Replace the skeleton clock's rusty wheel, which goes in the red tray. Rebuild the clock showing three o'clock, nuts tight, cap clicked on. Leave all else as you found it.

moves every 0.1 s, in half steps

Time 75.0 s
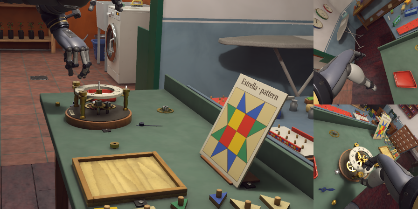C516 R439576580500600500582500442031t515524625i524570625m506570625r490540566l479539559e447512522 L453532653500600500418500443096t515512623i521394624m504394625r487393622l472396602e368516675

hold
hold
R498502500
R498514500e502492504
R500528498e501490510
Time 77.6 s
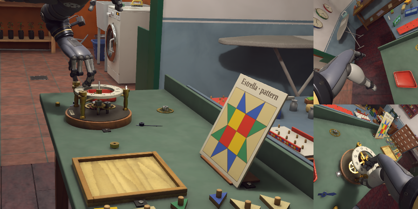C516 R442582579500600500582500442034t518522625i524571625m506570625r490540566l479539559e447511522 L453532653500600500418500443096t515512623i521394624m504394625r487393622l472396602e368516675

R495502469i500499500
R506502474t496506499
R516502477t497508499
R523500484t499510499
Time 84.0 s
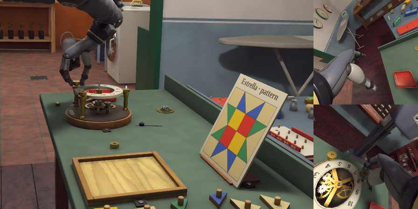C516 R439582580500600501407500464015t515532625i523563625m506561625r489543556l478542551e447510520 L453532653500600500418500443096t515512623i521394624m504394625r487393622l472396602e368516675

R498498498498436498500t501516495e504486543
R498494498500466500500
R500492498t502517495
Rt502515495i500495498m499494497
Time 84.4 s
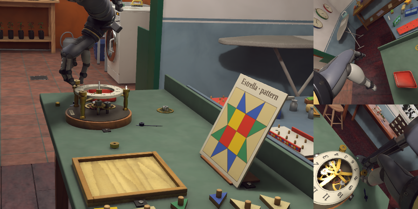C516 R439581580500600500422500437015t515532625i523563625m506561625r489543556l478542551e448508526 L453532653500600500418500443096t515512623i521394624m504394625r487393622l472396602e368516675

R500498498t501512496m499495497
Rt502514496m500494497
Rt502516495i499494498m500493497
Rt502517494
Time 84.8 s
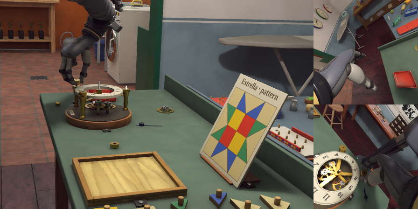C516 R439581580500600500422500437015t515531624i524562624m506561624r489543556l478542551e448508526 L453532653500600500418500443096t515512623i521394624m504394625r487393622l472396602e368516675

hold
R500498498t502517495i499493498
R500492498
R498486498
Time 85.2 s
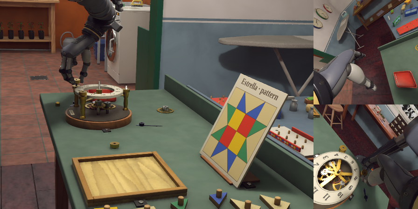C516 R440581580500600500422500437015t515532624i524563625m506561624r489543556l478542551e448507526 L453532653500600500418500443096t515512623i521394624m504394625r487393622l472396602e368516675

R498486498
R500488500t501513496i499494498m500494498
Rt500511497i499495498m500495498
hold
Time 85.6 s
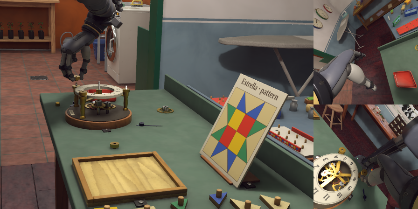C516 R439578579500600500422500438015t516532624i524563625m506561625r489543556l478542551e448506525 L453532653500600500418500443096t515512623i521394624m504394625r487393622l472396602e368516675

hold
hold
hold
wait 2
R501486494500510500500
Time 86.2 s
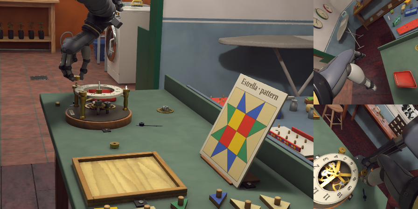C516 R439578579500600500422500438015t516532624i524563624m506561625r489543556l478542551e448506525 L453532653500600500418500443096t515512623i521394624m504394625r487393622l472396602e368516675

R505476486500526500500
R513474471500554500500
R518476455500580500500e482492412
R521482448500594500500e471492395
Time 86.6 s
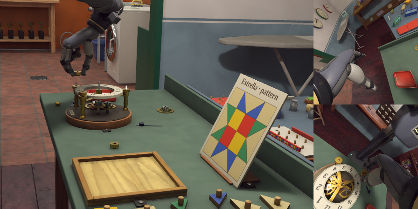C516 R442573574500600500404500471015t516532624i524563624m506561625r489543556l478542551e445505512 L453532653500600500418500443096t515512623i521394624m504394625r487393622l472396602e368516675

R521488446500598500500
R521494448498600500500i499494499m500494498
R521498448498602500500t501514496
R521502448500600498500t501515495i499493498m500493497
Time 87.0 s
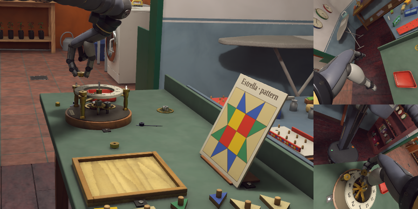C516 R447572562500600499411501545015t516532624i524563625m506561625r489543556l478542551e435507488 L453532653500600500418500443096t515512623i521394624m504394625r487393622l472396602e368516675

R521506446500600498500t501516495i499492498m500492497
R521512446500600498500m500492496
R521518448500600498500
R523522448500600498500
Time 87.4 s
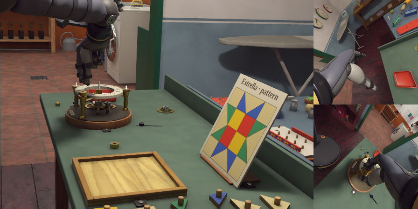C516 R452574550501600499467502594015t516532624i524563625m507561625r489543556l478542551e416512467 L453532652500600500418500443096t515512623i521394624m504394625r487393622l472396602e368516675

R521528448500600500500e413522444
R521536450500598500500e423524459
R520546454500594498500
R518560457500584498500
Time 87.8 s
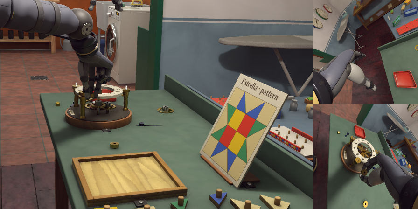C516 R456582539500600498539501592015t516532624i524563625m507561625r489543556l478542551e400516457 L453532652500600500418500443096t515512623i521394624m504394625r487393622l472396602e368516675

R513578461498574498500
R510582473498554498500
R507580487500530498500
R503566494500512500500
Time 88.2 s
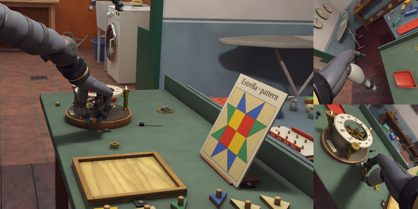C516 R459599533500600498572501569015t516532624i524563625m507561625r489543556l478542551e400515458 L453532653500600500418500443096t515512623i521394624m504394625r487393622l472396602e368516675

R500542498500504500500
R500522500t501513496m499494497
Rt500510497i499494498m499495498
hold
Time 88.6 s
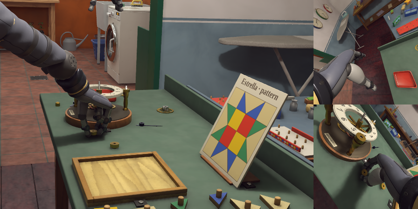C516 R459605533500600498574501568015t516532624i524563625m506561624r489543556l478542551e404515459 L453532653500600500418500443096t515512623i521394624m504394625r487393622l472396602e368516675

hold
R500500500t500506499i499497499m500498499e506492501
R500502500t500501500i500501500m501500500e508490503
Rt500499500i500502500m500502500
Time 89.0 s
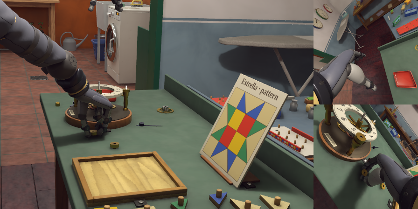C516 R459605533501600498574501568017t515531625i524563625m506562625r489543556l478542551e405514460 L453532653500600500418500443096t515512623i521394624m504394625r487393622l472396602e368516675

R500498500t501498500i500503500m500503500
R500484498t501496500i500504500m500503500
R500466500500504500500t500493500i500506500m500506500r500499502l500499501
R493438509500522500500i500503500r501497503l501497503
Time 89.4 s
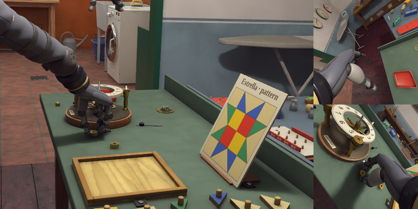C516 R459602533500600498574501567025t516527625i524568625m506566625r490542556l478542551e403514459 L453532653500600500418500443096t515512623i521394624m504394625r487393622l472396602e368516675

R488416519500544500500r500498506l500499504
R486420525500564500500r500499504l500499503
R483436531500576498500l500501504
R485446535500586498500r500500502l501499504
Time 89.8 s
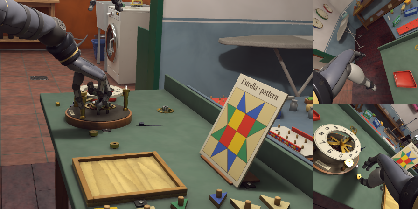C516 R456586538500600499596500529031t515523625i524569625m506569625r490540561l478540555e403515459 L453532653500600500418500443096t515512623i521394624m504394625r487393622l472396602e368516675

R483450539502596500500m500501501r500500502l501499504
R480458540502600500500r500500502
R478464542500602500500i500501500r500500502e628468622
R478472540498596502500r500500502e609464626
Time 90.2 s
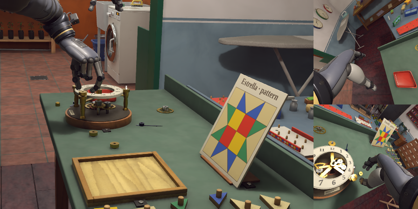C516 R452576546500600501590500457032t515523625i524570625m506570626r490540564l479539559e427510478 L453532653500600500418500443096t515512623i521394624m504394625r487393622l472396602e368516675

R481480536498588502500r500500502e582470618
R486496525498566502500
R491514513500538502500
R496518504500516502500
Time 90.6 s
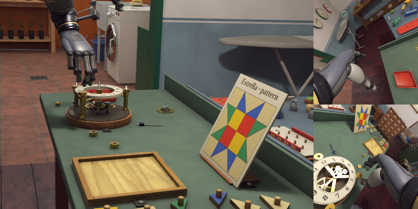C516 R449575551500600500559500419032t515523625i524570625m506570626r490540566l479539559e439507495 L453532653500600500418500443096t515512623i521394624m504394625r487393622l472396602e368516675

hold
hold
hold
R500500502
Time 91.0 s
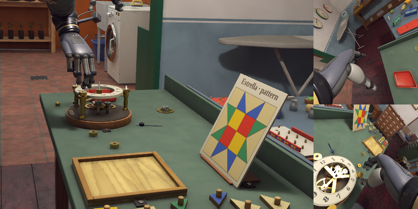C516 R449576551500600500557500418032t515523625i524570625m506570626r490540566l479539559e439507496 L453532653500600500418500443096t515512623i521394624m504394625r487393622l472396602e368516675

hold
hold
R498502500
R500508500
R500514502
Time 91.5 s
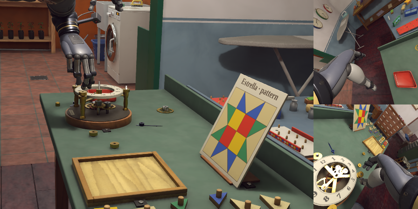C516 R449577552500600500558500418032t515523625i524570625m506570626r490540566l479539559e440508496 L453532653500600500418500443096t515512623i521394624m504394625r487393622l472396602e368516675

R500522502
R500526500
R500522500
R500514500
